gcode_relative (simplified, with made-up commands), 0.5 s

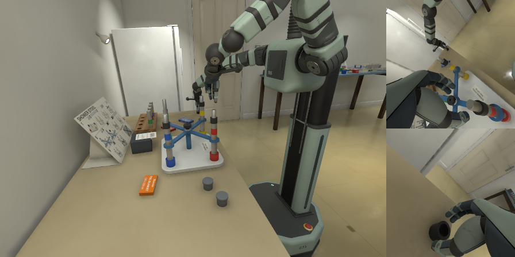R 384 -672 32, -1 0 -100, -30 -96 0, 46, tips 12 10 105, 20 69 106, 5 68 105, -9 34 55. L 457 92 322, -2 1 -100, 4 100 1, 45, tips 13 -10 104, 20 -69 105, 5 -68 105, -8 -33 55. Base. Camera 665 840 521, -14 -91 -40, -98 17 -5

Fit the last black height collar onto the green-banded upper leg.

T1 G91 G1 X0.3 Y0.1 Z-6.9 A-0.2 B-0.2 C0.5 S24.2
T1 M100 (thumb) 0.0 9.9 0.1
T1 M100 (index) -0.7 -10.0 0.1
T1 M100 (middle) 0.0 -8.7 0.1
T2 G91 G1 X0.0 Y0.0 Z0.0 A0.0 B0.0 C0.0 S45.3
